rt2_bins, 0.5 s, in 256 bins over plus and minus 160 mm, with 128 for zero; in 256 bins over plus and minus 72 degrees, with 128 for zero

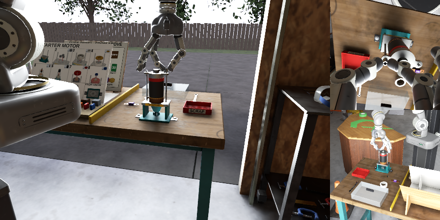R 522 -96 210, 0 0 -100, -47 88 0, 6, tips 0 -16 175, 30 94 176, 0 14 178, -30 94 176. Base. Camera -167 -529 329, 79 50 -34, 54 -84 1

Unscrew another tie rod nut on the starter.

0 128 128 128 128 128 50 247 128 128 128 128 152 113 128 128 128 128 152 113 128 128 128
